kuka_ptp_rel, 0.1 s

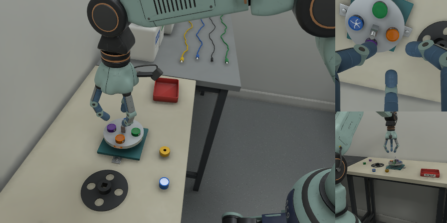R joints 3 25 73 1 70 -84, 553 -29 134, 1 1 -100, 17 98 1, 42, tips 0 -29 147, 25 15 146, -25 15 147. Torso joints 157. Camera 392 411 547, 7 -76 -65, -98 -16 8

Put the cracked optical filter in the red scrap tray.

PTP_REL {A1 1.91, A2 0.81, A3 -0.40, A4 0.24, A5 -0.08, A6 -5.60}
GRIP(41.3)
